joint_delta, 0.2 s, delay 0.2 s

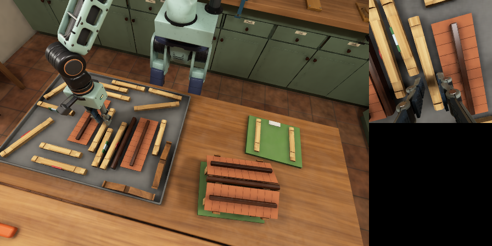R joints 5 48 -18 88 18 48 -30, 564 -164 55, 0 0 -100, 0 -100 0, 27. Torso joints 414. Base. Camera 847 174 671, -49 -5 -87, -23 97 8

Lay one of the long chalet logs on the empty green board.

R505521508500505478496500 B500500500
